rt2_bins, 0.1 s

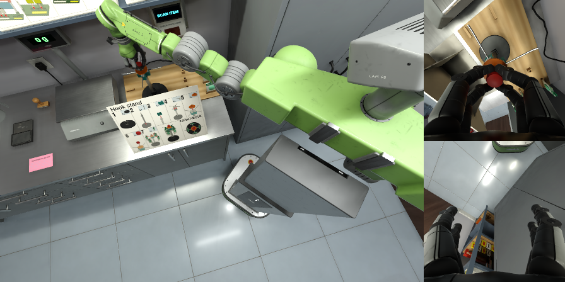R 579 -210 143, 0 0 -100, 0 100 0, 126, tips 18 -74 147, 18 74 147, -18 74 147, -18 -74 147. L -25 819 284, 0 0 -100, 95 30 0, 0, tips 19 8 145, 18 -8 145, -18 -7 144, -18 8 145. Base. Camera -322 165 1032, 24 20 -95, 58 -81 -2

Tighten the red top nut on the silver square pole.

0 128 128 128 128 128 128 0 128 128 128 128 128 128 128 128 128 128 128 128 128 128 128 127 128 103 255 128 130 129 128 125 129 128 125 129 128 131 129 128 128 128
